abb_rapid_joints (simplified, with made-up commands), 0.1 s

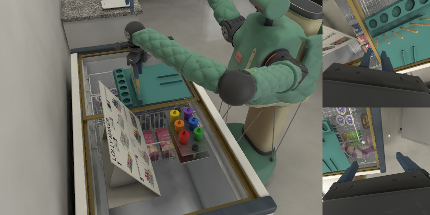R joints -11 117 24 104 119 -94 23, 632 -555 273, 0 0 -100, 0 -100 0, 110. L joints 115 29 -99 100 -68 89 -151, 736 11 182, 0 0 -100, -65 -76 0, 28. Torso joints 474. Base. Camera 967 1026 906, -24 -70 -67, -95 32 0
T_ROB_R: MoveAbsJ [-10.6,117.4,23.8,103.8,118.7,-93.8,23.1], v10, fine, tool0;
T_ROB_R: g_MoveTo 110.0;
T_ROB_L: MoveAbsJ [115.1,28.7,-99.2,99.9,-68.1,89.3,-151.3], v10, fine, tool0;
T_ROB_L: g_MoveTo 28.2;
Set_torso [474.3];
Set_base [0.0,0.0,0.0];

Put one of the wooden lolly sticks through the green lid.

T_ROB_R: MoveAbsJ [-10.5,117.3,23.8,103.8,118.7,-93.8,23.1], v10, fine, tool0;
T_ROB_L: MoveAbsJ [114.8,28.7,-99.3,100.2,-68.6,88.8,-151.1], v50, fine, tool0;
